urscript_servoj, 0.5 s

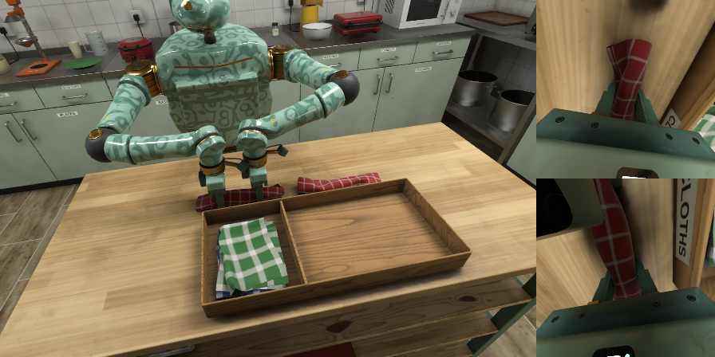R joints 90 21 -85 101 116 -114 28, 475 -47 16, -2 1 -100, 100 -2 -2, 36. L joints 105 24 -103 105 117 -93 17, 470 71 16, -1 0 -100, 100 -3 -1, 35. Torso joints 227. Base. Camera 1121 11 606, -77 11 -63, 19 98 -6
servoj([1.5622, 0.3633, -1.4748, 1.7617, 2.0230, -1.9816, 0.4815]) # right
rq_move(172) # right
servoj([1.8328, 0.4220, -1.8028, 1.8309, 2.0376, -1.6179, 0.2910]) # left
rq_move(175) # left
set_torso([0.227])
set_base([0.000, 0.000, 0.0000])

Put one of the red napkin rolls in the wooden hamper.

servoj([1.5630, 0.3642, -1.4746, 1.7608, 2.0247, -1.9819, 0.4798]) # right
rq_move(189) # right
servoj([1.8329, 0.4202, -1.8026, 1.8290, 2.0385, -1.6182, 0.2910]) # left
rq_move(182) # left
set_base([0.000, 0.000, -0.0002])
